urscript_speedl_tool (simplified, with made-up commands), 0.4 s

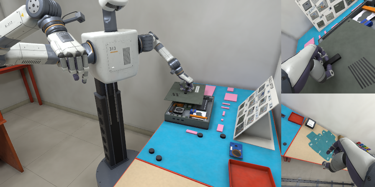R -194 172 518, 0 100 0, 73 0 -68, 15, tips 15 25 125, 15 68 125, 6 43 74, -10 41 66, -22 39 60. L 314 548 1209, 0 100 0, -90 0 43, 5, tips 19 -32 107, 19 -60 109, 6 -45 63, -10 -43 56, -22 -42 51. Base. Camera 628, -2 41 91, 100 5 0

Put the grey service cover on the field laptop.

right: speedl(in_tool([0.000, 0.000, 0.000, 0.00, 0.00, 0.00]), a=5)
right: rq_move(215)
right: set_thumb([0.000, 0.000, 0.000])
right: set_index([0.000, 0.000, 0.000])
right: set_middle([0.000, 0.000, 0.000])
right: set_ring([0.000, 0.000, 0.000])
right: set_little([0.000, 0.000, 0.000])
left: speedl(in_tool([0.109, -0.050, 0.003, 0.00, 0.00, 0.03]), a=5)
left: rq_move(255)
left: set_thumb([0.000, 0.000, 0.000])
left: set_index([0.000, 0.000, 0.000])
left: set_middle([0.000, 0.000, 0.000])
left: set_ring([0.000, 0.000, 0.000])
left: set_little([0.000, 0.000, 0.000])
set_base([0.000, 0.000, 0.000])
